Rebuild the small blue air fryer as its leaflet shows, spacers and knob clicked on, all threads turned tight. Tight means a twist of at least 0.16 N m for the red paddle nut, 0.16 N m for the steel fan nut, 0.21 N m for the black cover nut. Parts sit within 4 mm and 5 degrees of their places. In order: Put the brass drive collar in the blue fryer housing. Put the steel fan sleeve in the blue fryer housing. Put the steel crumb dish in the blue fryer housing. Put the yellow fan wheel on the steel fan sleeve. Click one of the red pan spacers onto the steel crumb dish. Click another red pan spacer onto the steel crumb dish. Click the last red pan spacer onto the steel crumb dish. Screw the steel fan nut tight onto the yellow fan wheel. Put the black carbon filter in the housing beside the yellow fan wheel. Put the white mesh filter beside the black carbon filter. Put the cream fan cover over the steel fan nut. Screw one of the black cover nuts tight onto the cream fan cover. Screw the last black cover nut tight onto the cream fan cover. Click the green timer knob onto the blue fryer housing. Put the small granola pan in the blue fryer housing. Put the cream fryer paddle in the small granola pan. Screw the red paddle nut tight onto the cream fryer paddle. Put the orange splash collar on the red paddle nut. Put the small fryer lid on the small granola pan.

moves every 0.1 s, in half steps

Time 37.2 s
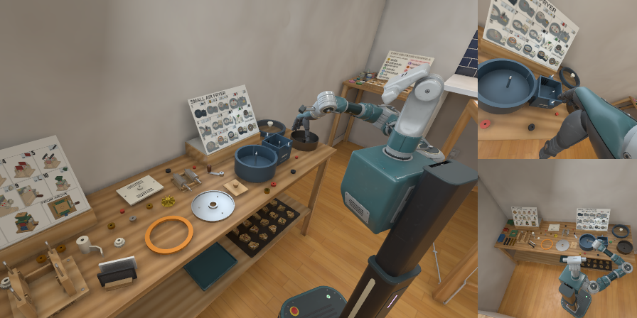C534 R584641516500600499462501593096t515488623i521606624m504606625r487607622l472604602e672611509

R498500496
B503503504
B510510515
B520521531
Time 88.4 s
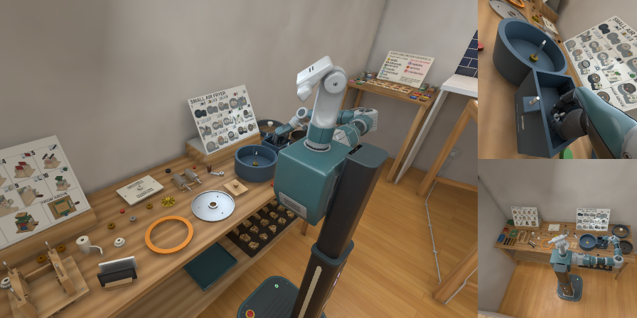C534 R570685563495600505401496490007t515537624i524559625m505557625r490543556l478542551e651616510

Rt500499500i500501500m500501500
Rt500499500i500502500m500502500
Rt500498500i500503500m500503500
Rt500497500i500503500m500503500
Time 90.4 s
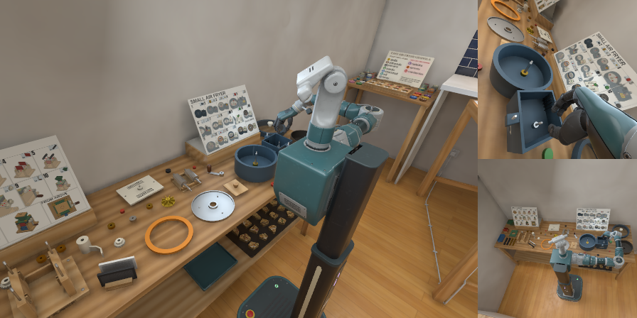C534 R570661563495600505401496490023t515528624i524565625m506565625r490540566l479539560e653612508

hold
R485498478t500494500i500507500m500506500
R467496457t500488500i500512500m500512500
R453496437t500484500i500517500m500517500
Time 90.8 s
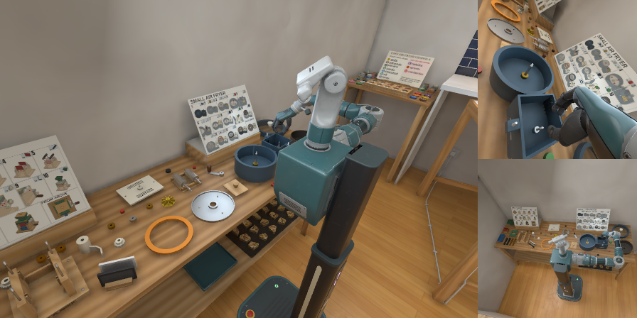C534 R567661559495600505401496490033t515523624i524571625m507571625r490540566l479539560e653612507

R443498424t500487500i500513500m500513500
R436500416498500501500
R432498413497500499500
R431498414
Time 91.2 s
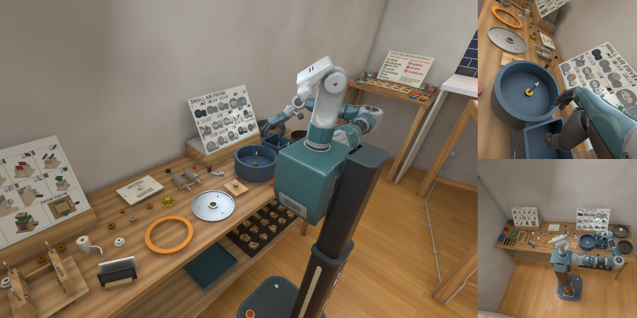C534 R555661543496600504401497490058t515510624i524583625m507583625r490540566l479539560e652613508

R430498412
R432498411
R434498412498500501500
R432498413497500499500
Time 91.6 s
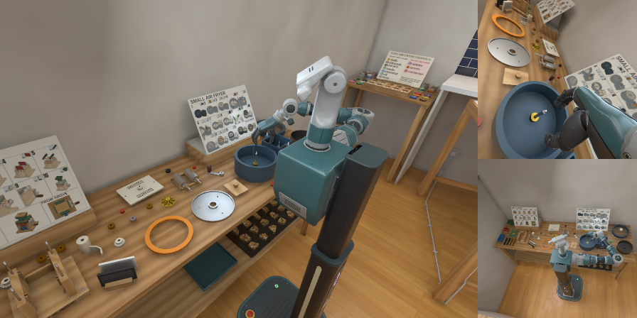C534 R540661525496600504401497490059t515510624i524583625m507584625r490540566l479539560e646618514

R432500411
R432500411e433534536
R432500411497498499500e426532536
R432498413
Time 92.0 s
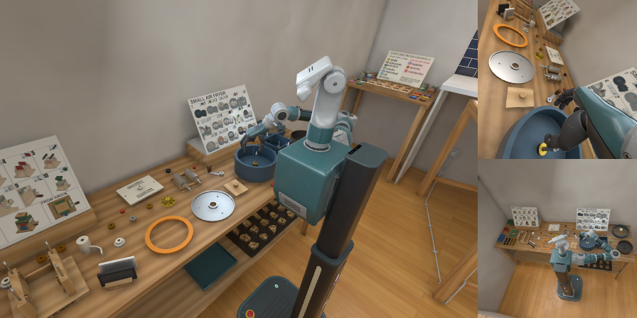C534 R526661507497600503401498490059t515510624i524583625m507584625r490540566l479539560e630626522

R432498411
R433498410
R433500410499500498500
R432500413
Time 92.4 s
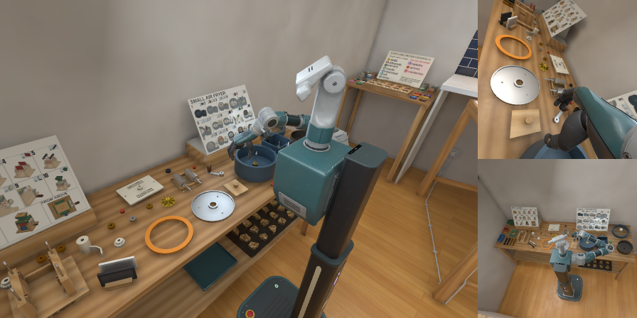C534 R512661489498600502401498490059t515510624i524583625m507584625r490540566l479539560e607634527

R432500413497500499500
R434500412
R434502412
R434510412500500500500e386512475
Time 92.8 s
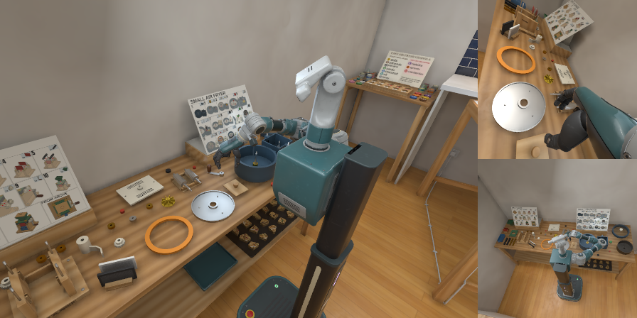C534 R497661471499600501401499490059t515510624i524583625m507584625r490540566l479539560e581639525

R436522416e397514469
R445544427500500500500
R456568440
R474588463498500501500
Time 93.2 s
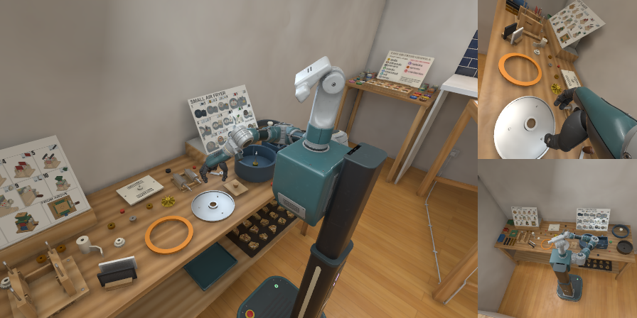C534 R485670456500600501401500490059t515510624i524583625m507584625r490540566l479539560e563644518

R489596483
R498590496500500500500
R502578499
R499560498
